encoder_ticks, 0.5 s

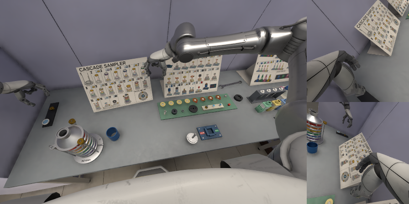R joints 79 63 -80 122 76 -43 21, 600 -100 1072, 0 0 -100, 51 86 0, 57, tips 13 14 134, 25 88 136, 7 88 135, -11 44 71. L joints 19 78 -20 97 91 -55 -18, 599 538 991, -1 -1 -100, -86 50 1, 60, tips 12 -13 134, 26 -89 135, 7 -89 135, -11 -44 71. Torso joints 795. Base. Camera 128 -10 1484, 58 -9 -81, -16 -99 0
2947,2768,1135,3431,2911,1553,2291,57,13,14,134,25,88,136,7,88,135,-11,44,71,2264,2940,1825,3147,3083,1426,1846,60,12,-13,134,26,-89,135,7,-89,135,-11,-44,71,795,0,0,2048

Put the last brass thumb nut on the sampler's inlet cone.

2947,2768,1135,3432,2911,1554,2291,57,12,14,134,25,88,136,7,87,135,-11,44,71,2330,2832,1751,2962,2896,1489,2010,60,13,-13,134,26,-89,135,7,-89,136,-11,-44,71,795,0,0,2048
